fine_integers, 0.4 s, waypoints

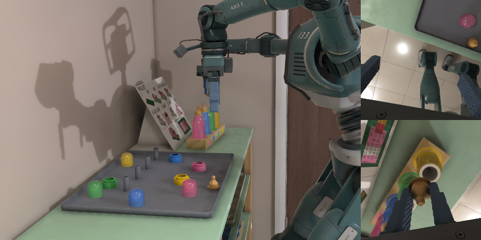R 422 -676 204, 0 0 -100, -83 -56 0, 25. L 367 273 294, 0 0 -100, 0 -100 0, 110. Base. Camera 327 1405 468, 11 -98 -19, -99 -11 -3
42207,-67623,20405,-27670,14779,-22,2492,36652,27252,29397,-31390,-20,1,11000,0,0,0

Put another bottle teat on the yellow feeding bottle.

42230,-67537,20473,-27699,14791,-16,2152,36659,27341,29366,-31414,-20,-10,11000,-203,-482,-139
